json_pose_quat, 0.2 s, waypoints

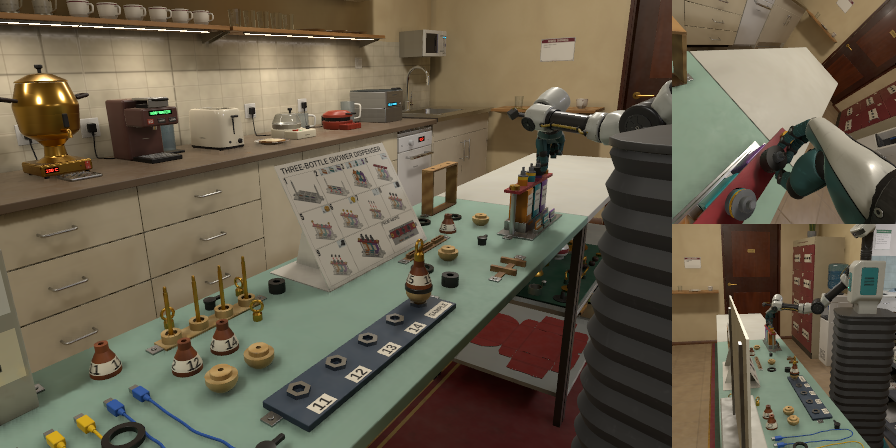R 583 -451 163, -1 -1 -100, 50 -86 0, 17, tips 10 31 122, 24 69 126, 6 57 121, -10 43 56, -22 42 51. Base. Camera -240 923 459, 77 -56 -29, -60 -80 -3
{"arm": {"position": [0.583, -0.451, 0.163], "rotation": [0.002, 0.966, 0.260, -0.006], "gripper": 0.017, "thumb": [0.010, 0.031, 0.122], "index": [0.024, 0.069, 0.126], "middle": [0.006, 0.057, 0.121], "ring": [-0.010, 0.043, 0.056], "little": [-0.022, 0.042, 0.051]}, "base": [0.000, 0.000, 0.000]}

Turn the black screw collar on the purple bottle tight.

{"arm": {"position": [0.591, -0.444, 0.165], "rotation": [-0.002, 0.964, 0.265, 0.002], "gripper": 0.023, "thumb": [0.012, 0.026, 0.122], "index": [0.023, 0.072, 0.126], "middle": [0.006, 0.060, 0.121], "ring": [-0.011, 0.042, 0.056], "little": [-0.021, 0.041, 0.052]}}
